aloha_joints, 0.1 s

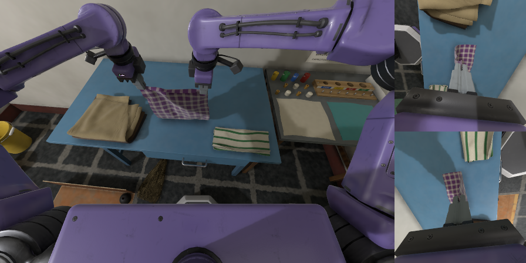R joints 132 17 62 94 -35 -87 7, 500 -24 1071, 18 -2 -98, -98 10 -18, 3. L joints 114 51 81 104 -47 -107 -10, 524 205 1071, 18 -2 -98, 98 -10 19, 2. Torso joints 739. Base. Head 0 60. Camera 117 0 1438, 50 0 -87, 0 -100 0
[1.990, 0.895, 1.408, 1.807, -0.816, -1.865, -0.182, 0.03, 2.297, 0.288, 1.087, 1.648, -0.616, -1.519, 0.126, 0.03, 0.739, 0.000, 0.000, 0.000, 0.000, 1.047]

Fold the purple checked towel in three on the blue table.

[1.985, 0.944, 1.373, 1.901, -0.814, -1.855, -0.148, 0.00, 2.293, 0.296, 1.074, 1.732, -0.619, -1.472, 0.160, 0.02, 0.739, 0.000, 0.000, 0.000, 0.000, 1.047]
